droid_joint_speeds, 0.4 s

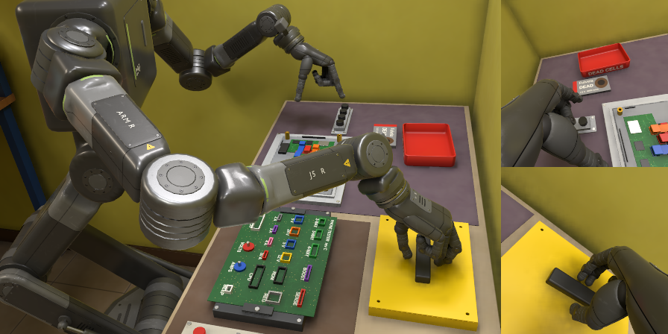R joints 62 51 -72 87 40 -60 60, 584 -328 25, 0 0 -100, 96 -26 0, 34, tips 15 22 124, 24 72 125, 6 71 125, -10 40 66, -22 39 60. L joints 19 33 -10 120 44 -80 36, 462 193 99, 0 -41 -91, -100 2 0, 67, tips 15 10 124, 15 -101 125, 6 -44 74, -10 -40 66, -22 -39 59. Torso joints 270. Base. Camera 362 -992 636, -7 85 -53, 99 2 -10

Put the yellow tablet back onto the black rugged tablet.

[0.00, 0.00, 0.00, 0.00, 0.00, 0.00, 0.00, 0.73, 0.000, 0.011, 0.000, 0.000, -0.010, -0.001, 0.000, -0.010, 0.000, 0.000, 0.000, 0.000, 0.000, 0.000, 0.000, 0.00, 0.00, 0.00, 0.00, 0.00, 0.00, 0.00, 0.27, 0.000, 0.000, 0.000, 0.000, 0.000, 0.000, 0.000, 0.000, 0.000, 0.000, 0.000, 0.000, 0.000, 0.000, 0.000, 0.000, 0.000, 0.000, 0.000]
